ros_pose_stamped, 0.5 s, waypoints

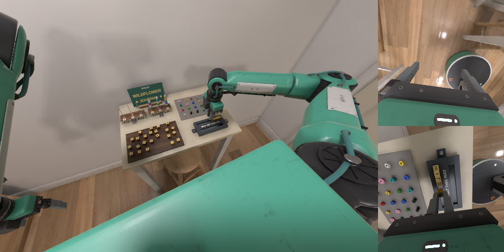R 472 -313 66, 0 0 -100, -100 8 0, 13. L 344 419 33, 0 0 -100, 0 -100 0, 110. Base. Head -24 53. Camera 122 -32 561, 54 -25 -80, -41 -91 0
right_pose: {position: {x: 0.4723, y: -0.3129, z: 0.0660}, orientation: {x: 0.679, y: -0.734, z: 0.001, w: 0.002}}
right_gripper: {position: 0.0128}
left_pose: {position: {x: 0.3436, y: 0.4194, z: 0.0334}, orientation: {x: -1.000, y: 0.000, z: 0.001, w: 0.001}}
left_gripper: {position: 0.1100}
base: {forward: 0.0000, left: 0.0000, turn_left: 0.000}
head: {pan: -0.425, tilt: 0.926}

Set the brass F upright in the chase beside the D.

right_pose: {position: {x: 0.4725, y: -0.3108, z: 0.0641}, orientation: {x: 0.681, y: -0.733, z: 0.002, w: 0.002}}
right_gripper: {position: 0.0000}
left_pose: {position: {x: 0.3436, y: 0.4197, z: 0.0332}, orientation: {x: -1.000, y: 0.000, z: 0.000, w: 0.000}}
base: {forward: 0.0001, left: 0.0000, turn_left: 0.000}
